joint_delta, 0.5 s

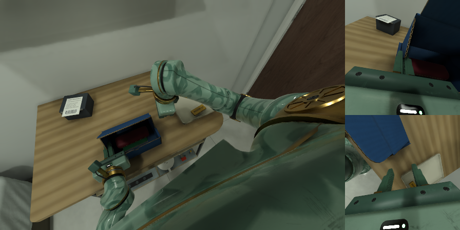R joints 34 34 -36 136 110 -163 61, 391 -195 996, 34 -3 -94, 87 -37 33, 46. L joints -3 9 -45 106 -51 -48 80, 433 35 891, 96 -14 -23, -14 -99 2, 2. Torso joints 377. Base. Camera 110 -43 1403, 46 -35 -82, -60 -80 0

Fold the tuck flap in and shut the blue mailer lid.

R833463257322636681409504 L499500500497492503507501 T501
